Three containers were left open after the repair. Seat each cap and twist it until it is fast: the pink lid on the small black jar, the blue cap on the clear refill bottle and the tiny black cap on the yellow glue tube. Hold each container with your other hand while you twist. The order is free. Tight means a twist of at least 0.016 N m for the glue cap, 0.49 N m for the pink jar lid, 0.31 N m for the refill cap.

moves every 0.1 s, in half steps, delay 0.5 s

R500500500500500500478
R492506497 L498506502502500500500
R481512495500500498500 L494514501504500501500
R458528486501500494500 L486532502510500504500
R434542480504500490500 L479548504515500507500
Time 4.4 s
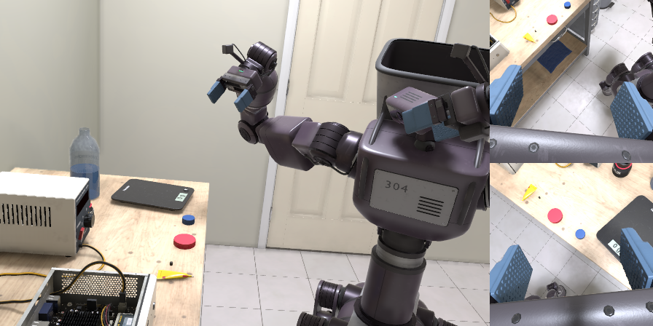C519 R494569563449566445426499568094e522605645 L584546452440556557577523559094e662591414

R417554473504500490500 L475562506519498507500
R408558472504500490500 L471566505519498507500
R404560471504500490500 L471568505521498508500
R400560470504500490500 L471570505521498508500
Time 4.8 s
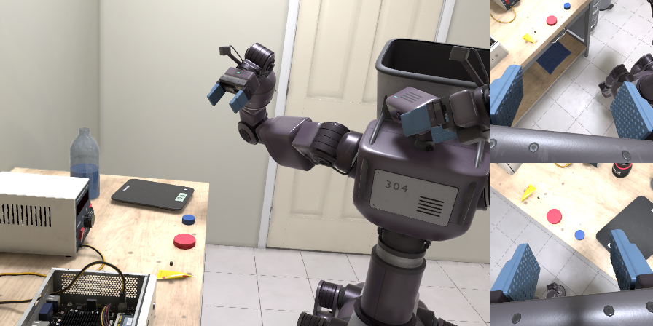C519 R492570563449567445426500568072e521605644 L584548452439555558577522560094e662592414

R400560468506500491500 L469572505521496508500
R400560468505502493500 L469570505521496508500
R400560470505502493500 L469570505521494508500
R400560470505502493500 L469570505521494508500
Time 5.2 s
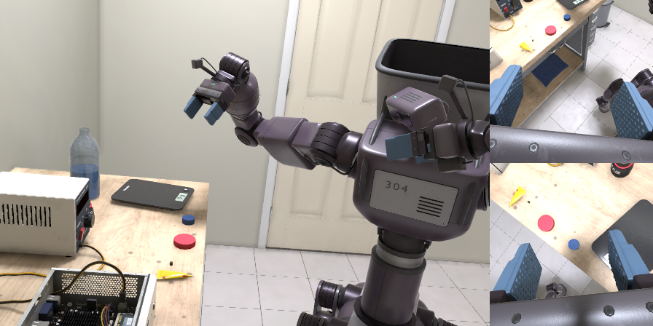C519 R475581557455572447426503567072e519607642 L578560453436544563575519563094e662605415

R400560468507502493500 L469570505521494508500
R400560468507504495500 L469570505521494510500
R400560470507504495500 L467570502521492510500
R400560470507504495500e454468449 L467570502521492510500e497580552
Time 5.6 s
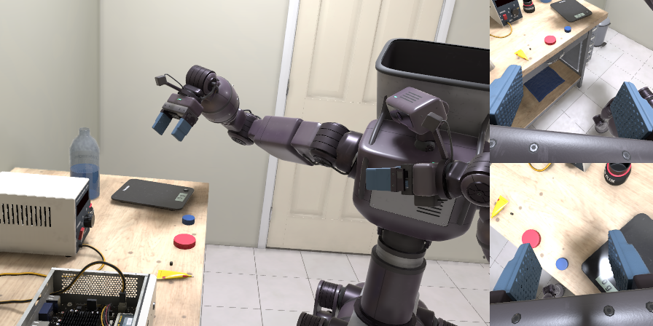C519 R455593551459576450427506568072e513606638 L572574454433531567573513567094e662622420

R400562470509506495500 L469566503521492508500
R402564471509508495500 L471562503519492507500
R411566474511508494500 L477548502515492507500
R423566478513510494500 L486532502509496506500
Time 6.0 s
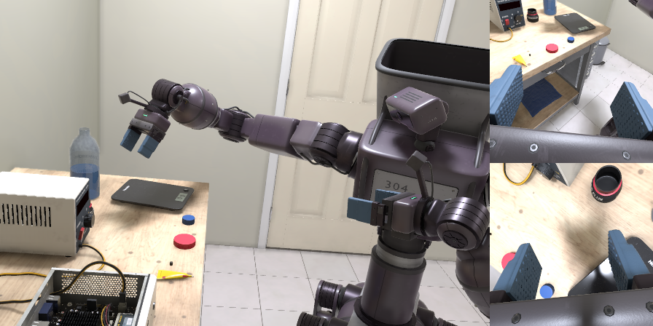C519 R436605545462580454428506569072e504602630 L566588455428517568569507572094e663637427

R444556484513510496500 L494516501504498503500
R465540490510508500500
R485522495506506501500
hold
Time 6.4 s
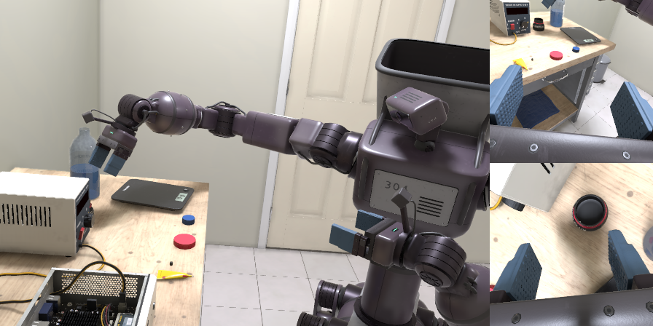C519 R416617539464584460431505572072e495596619 L560601456424503565565501576094e662652437

hold
R500502500
R498506498
R495514495
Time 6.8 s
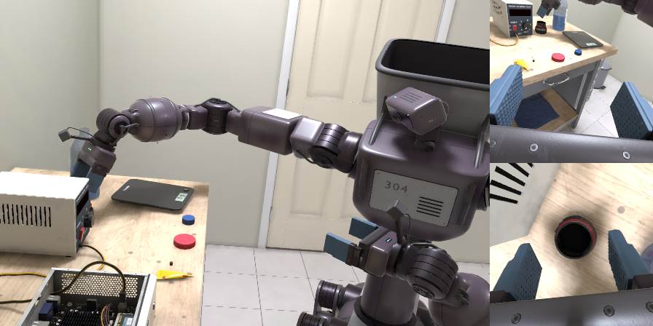C519 R406628536464588469436500576072e488590608 L559604456423500564564500577094e662656441

R492524490
R490534490
R493536493
R497532495
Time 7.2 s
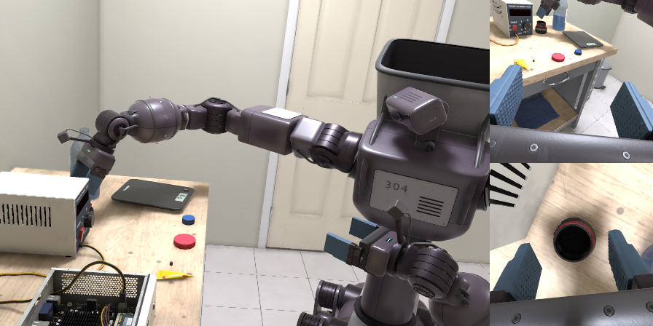C519 R406628536464588470436500577072e488589608 L559604456423500564564500577094e662656441

R498524500 L500500500
R500516500
hold
hold
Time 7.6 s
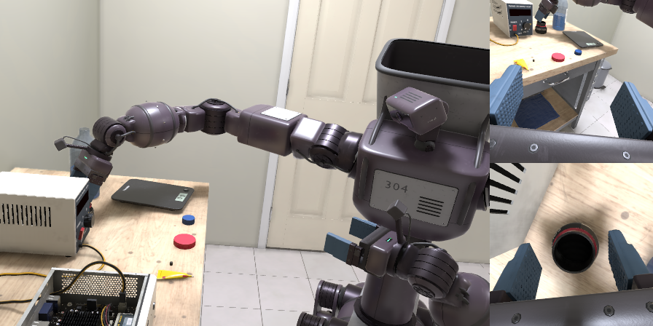C519 R404634534464588470436500577072e487590605 L559604456423500564564500577094e662656441

hold
hold
R498500500500500500472
hold
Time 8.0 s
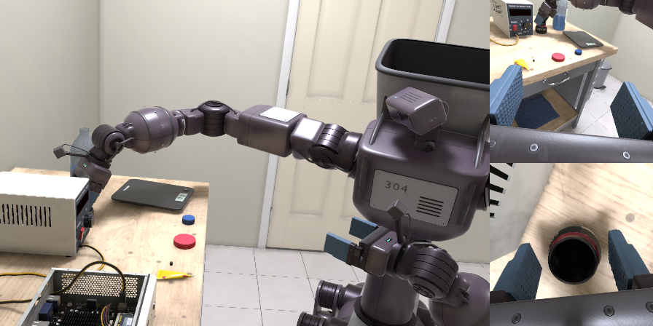C519 R404638534464588470436500577072e486591605 L559604456423500564564500577094e662656440

R500500500
hold
hold
hold
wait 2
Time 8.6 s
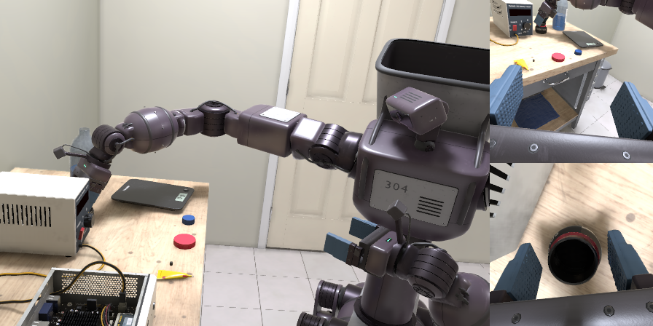C519 R404638534463588470436500577064e486591604 L559604456423500564564500577094e662656441

R502490500500498498500
R507478497500494498500
R522460488502484498500
R546452480504474499500
R575450466505466497500
R597458458505462497500
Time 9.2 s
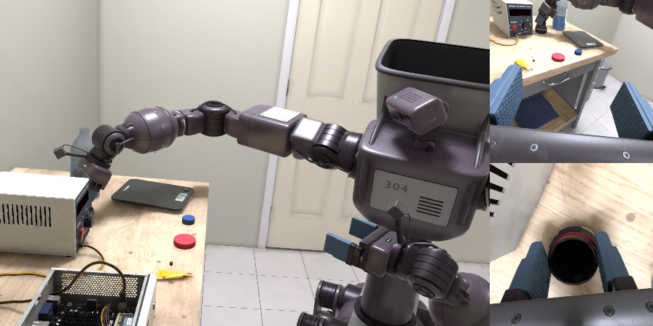C519 R404638534464588470436500577049e486591605 L559604456423500564564500577094e662656441

R611464448503464496500
R615470447500470498500
R617472445500474498500
R617474447500476498500
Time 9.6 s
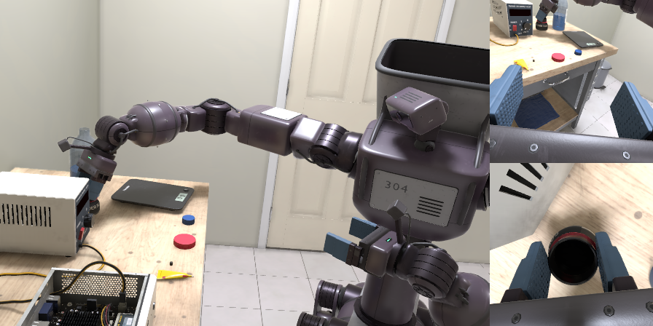C519 R410630531469589468427499568049e487590606 L559604456423500564564500577094e662656441

R617476445500476498500
R617476445500478498500e497486493
R617476445498478498500e494482487
R617476445498480498500
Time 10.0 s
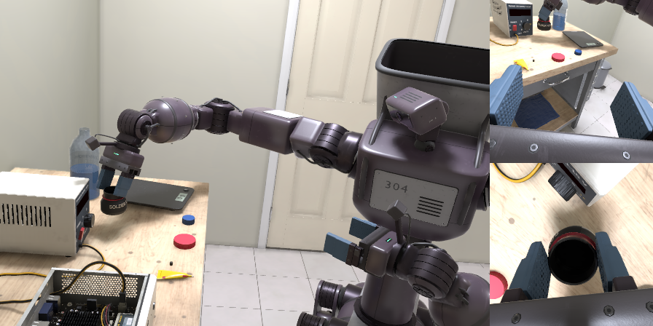C519 R432623522478590463413499550049e489591611 L559604456423500564564500577094e662656441

R617476445498480498500
R617476445498480498500
R617476445498480498500 L498500502
R617476445498480500500 L495500507
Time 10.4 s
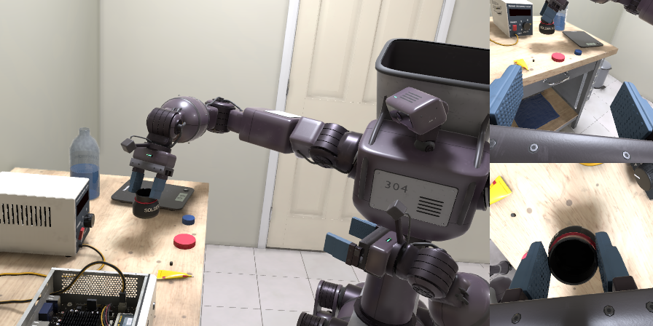C519 R455619511484591461407499536049e490590612 L559604456423500564564500577094e662656441

R615474445498480500500e487440449 L486502522
R615476445498480500500 L475508536
R617474445498480498500 L463516548
R617474447496480499500 L453526549
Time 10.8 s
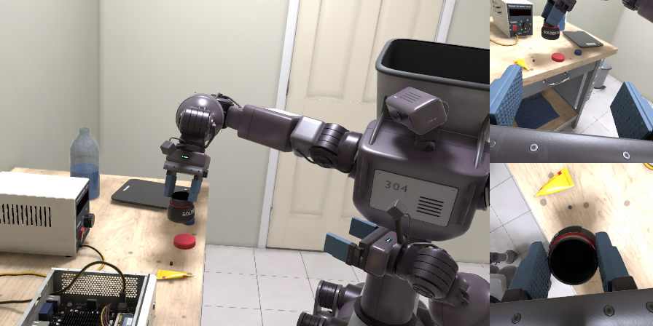C519 R478614501491590458403500523049e488586607 L559604456423500564564500577094e662656441

R615472447496480499500 L450532542
R615472447496480499500 L453528536
R611474448496478499500 L460518532
R602476453496480499500 L465508528
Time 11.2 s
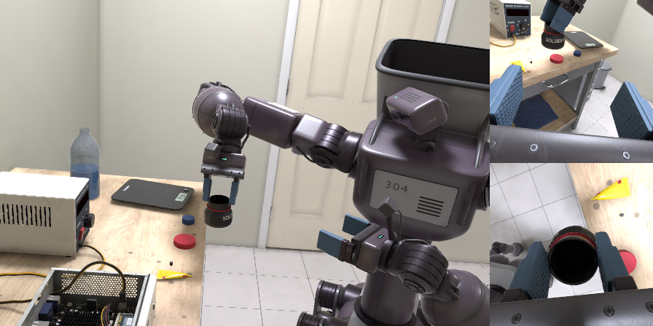C519 R501610490496590457400500509049e485575597 L555605461423500564564500577094e660656441

R575480464496484499500 L467502527
R549486476496490499500 L470500523
R522494488 L472502523
L474500522
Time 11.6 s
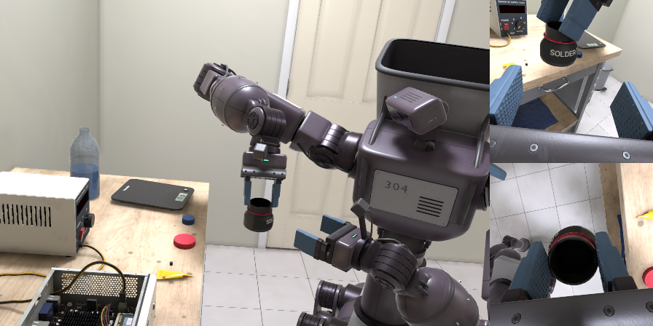C519 R524604480502589455400500496049e486559582 L546611469423500564564500577094e654658446

L481500517e481502513
R500498500e496508499 L486500512
hold
hold
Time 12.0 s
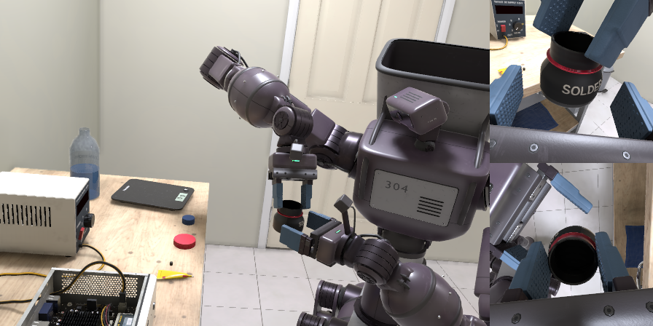C519 R537601474506588453401500486049e490546570 L539611475423500564564500577094e648658448

hold
hold
hold
L500500500500500500462
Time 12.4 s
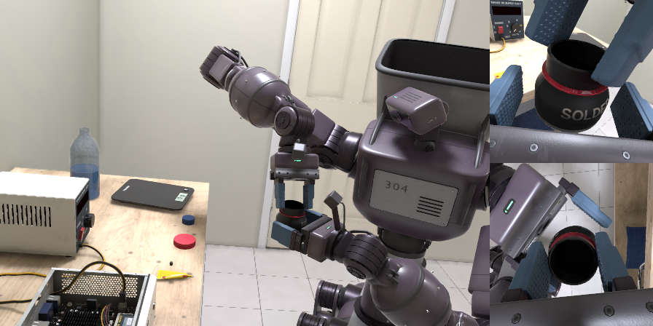C519 R538601474507588453401500486049e491546569 L535611478423500564564500577094e644658450

hold
hold
hold
hold
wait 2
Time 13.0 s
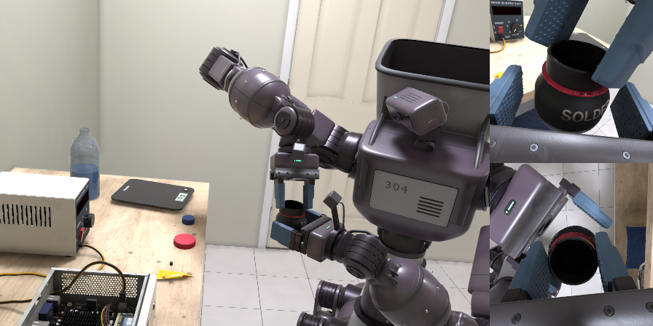C519 R538601474507588453401500486049e490546569 L535611478423500564564500577094e644658450

hold
hold
hold
R500500500500500500523
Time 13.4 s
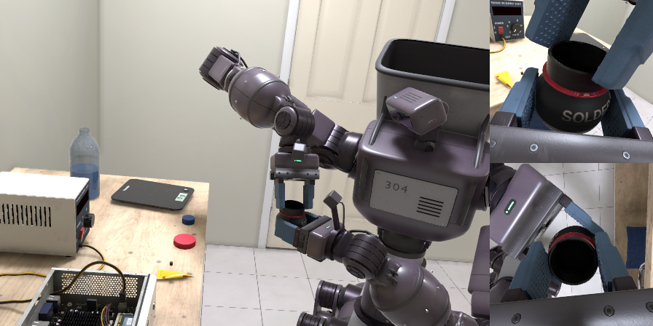C519 R538601474507588453401500486049e490546569 L535611478423500564564500577064e644658450

hold
hold
hold
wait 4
R500492500
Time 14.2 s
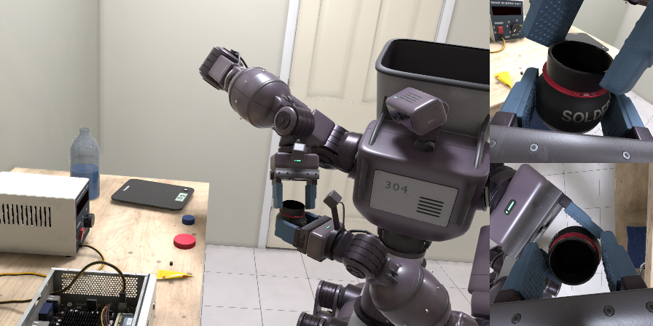C519 R538601474507588453401500486066e490546569 L535611478423500564564500577064e644658450

R498482502502500500500
R488472512505500505500
R473472526510502510500
R453490547516504515500
R434514562520504516500
R423538570520504514500
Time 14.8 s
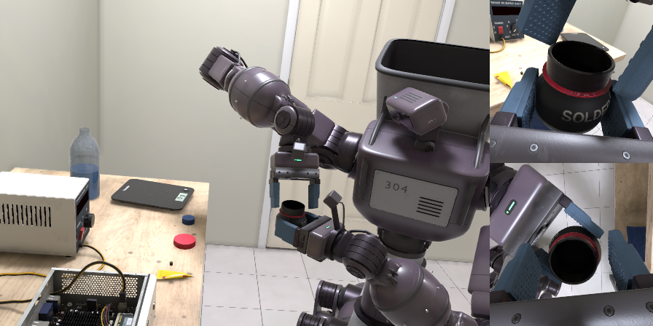C519 R538600474507588453401500486072e490546569 L535611478423500564564500577064e644658450

R417552571517504509500
R415560568515504505500
R415564566515502505500e488584571
R414568562516502503500e496574566
